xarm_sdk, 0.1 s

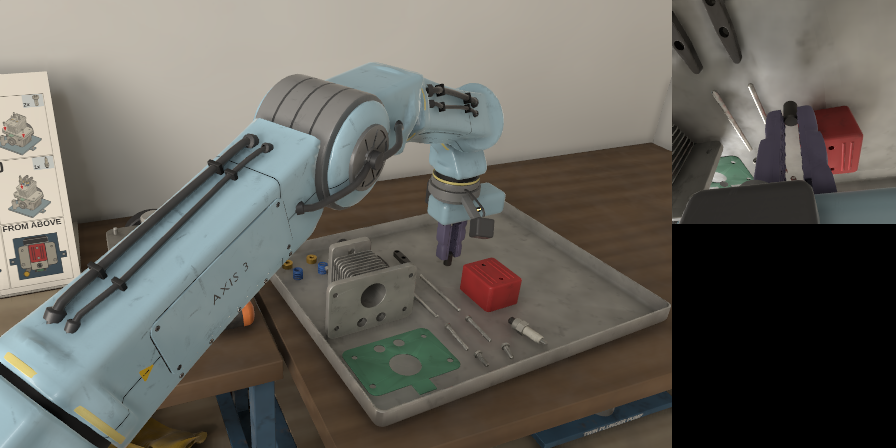R 450 -580 53, 0 0 -100, 9 -100 0, 11. Base. Camera -201 -146 507, 81 -33 -48, -36 -93 3
arm.set_servo_cartesian([450.2, -580.4, 53.0, -179.9, 0.0, 5.1])
arm.set_gripper_position(125)
base.move(0.0, 0.0, 0.0)

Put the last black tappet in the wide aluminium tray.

arm.set_servo_cartesian([450.0, -583.5, 36.0, -180.1, -0.1, 5.1])
arm.set_gripper_position(97)
